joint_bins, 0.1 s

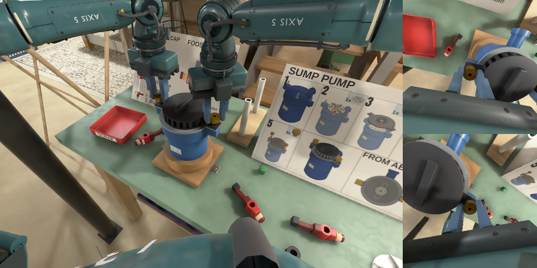R joints 109 1 -107 75 -67 80 43, 468 56 215, 1 0 -100, 44 -90 0, 26. L joints 103 39 -99 85 -80 90 28, 522 215 214, -1 0 -100, -28 -96 0, 26. Torso joints 394. Base. Head 11 46. Camera 108 16 523, 68 14 -72, 20 -98 0

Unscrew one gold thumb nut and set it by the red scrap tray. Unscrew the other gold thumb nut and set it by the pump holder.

125 129 132 128 124 130 87 0 129 128 126 129 128 126 171 0 128 128 128 128 128 128
